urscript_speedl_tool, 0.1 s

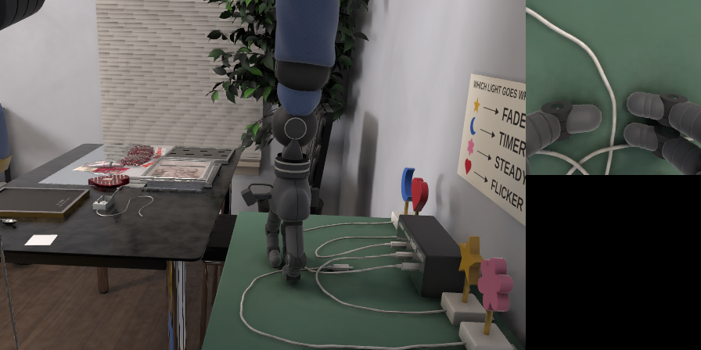R 55 400 814, -1 100 0, -16 0 99, 20, tips 0 -22 158, 15 21 160, -15 21 160. Camera 402, 1 26 96, 100 -3 0

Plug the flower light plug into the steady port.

speedl(in_tool([0.000, 0.000, 0.000, 0.00, 0.00, 0.00]), a=5)
rq_move(230)
set_thumb([0.000, 0.051, -0.004])
set_index([0.000, -0.049, -0.003])
set_middle([0.000, -0.051, -0.005])
